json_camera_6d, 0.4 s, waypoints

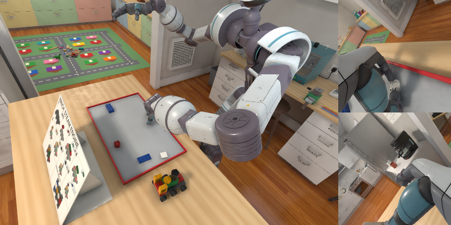R -249 -550 1043, -29 79 -54, -96 -21 21, 119, tips 21 -14 152, 30 130 154, 6 130 155. L -121 39 1088, -35 68 65, -3 68 -73, 12, tips 24 -34 133, 26 -80 135, 9 -54 90. Base. Camera 783, 10 -73 -67
{"right": {"position": [-0.249, -0.550, 1.043], "rotation": [-0.053, -0.573, -0.818, -0.957, -0.206, 0.206], "gripper": 0.119, "thumb": [0.021, -0.014, 0.152], "index": [0.030, 0.130, 0.154], "middle": [0.006, 0.130, 0.155]}, "left": {"position": [-0.121, 0.039, 1.088], "rotation": [0.937, 0.272, 0.219, -0.026, 0.681, -0.732], "gripper": 0.012, "thumb": [0.024, -0.034, 0.133], "index": [0.026, -0.080, 0.135], "middle": [0.009, -0.054, 0.090]}, "base": [0.000, 0.000, 0.000]}

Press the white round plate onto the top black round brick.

{"right": {"position": [-0.250, -0.550, 1.043], "rotation": [-0.053, -0.573, -0.818, -0.957, -0.206, 0.206], "gripper": 0.119, "thumb": [0.021, -0.014, 0.152], "index": [0.030, 0.130, 0.154], "middle": [0.006, 0.130, 0.155]}, "left": {"position": [-0.108, 0.006, 1.030], "rotation": [0.940, 0.224, 0.256, 0.036, 0.684, -0.729], "gripper": 0.000, "thumb": [0.025, -0.039, 0.132], "index": [0.027, -0.074, 0.134], "middle": [0.009, -0.054, 0.089]}, "base": [0.000, 0.000, 0.000]}
